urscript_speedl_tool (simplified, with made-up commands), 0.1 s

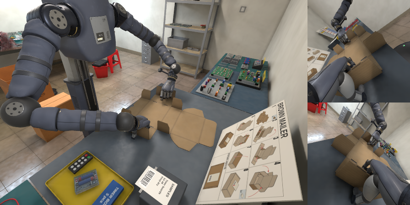R -47 556 522, 6 99 12, 42 -13 90, 31, tips 16 14 107, 16 77 107, 6 44 74, -10 40 66, -21 39 60. L 97 556 826, -6 99 -12, 42 14 90, 31, tips 16 -14 107, 16 -77 107, 6 -44 74, -10 -40 67, -21 -39 60. Base. Camera 557, 3 58 82, 100 -5 0

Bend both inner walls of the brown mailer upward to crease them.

right: speedl(in_tool([0.000, 0.018, -0.070, 0.00, 0.00, 0.00]), a=5)
right: rq_move(179)
right: set_thumb([-0.001, 0.013, -0.006])
right: set_index([0.000, 0.000, 0.000])
right: set_middle([0.000, 0.000, 0.000])
right: set_ring([0.000, 0.000, 0.000])
right: set_little([0.000, 0.000, 0.000])
left: speedl(in_tool([-0.002, -0.021, -0.073, -0.03, -0.02, -0.01]), a=5)
left: rq_move(177)
left: set_thumb([0.000, 0.000, 0.000])
left: set_index([0.000, 0.000, 0.000])
left: set_middle([0.000, 0.000, 0.000])
left: set_ring([0.000, 0.000, 0.000])
left: set_little([0.000, 0.000, 0.000])
set_base([0.000, 0.000, 0.00])
